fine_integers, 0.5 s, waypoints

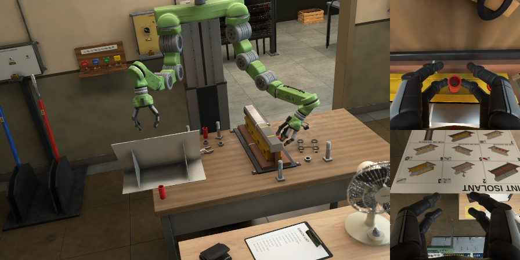R 597 -396 324, 31 -1 -95, 0 100 -1, 54, tips 18 -35 147, 18 35 147, -18 35 147, -18 -35 147. L 519 286 59, -4 -61 -79, 100 -6 0, 44, tips 19 30 146, 18 -30 146, -18 -19 145, -18 18 144. Base. Camera 2118 -329 1099, -87 9 -48, 16 98 -12
59652,-39618,32418,15,28299,-80,5429,1849,-3491,14661,1842,3538,14657,-1842,3517,14711,-1842,-3516,14700,51905,28569,5936,19087,17908,-6520,4384,1850,2989,14639,1842,-2995,14642,-1842,-1911,14453,-1842,1819,14405,0,0,0

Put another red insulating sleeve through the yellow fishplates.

59566,-39693,32461,18,28298,-58,5448,1849,-3505,14662,1842,3531,14650,-1842,3540,14713,-1842,-3600,14659,51808,27977,6136,19076,17919,-6502,4365,1850,3003,14642,1842,-3016,14646,-1842,-134,13683,-1842,103,13679,11,-38,-4
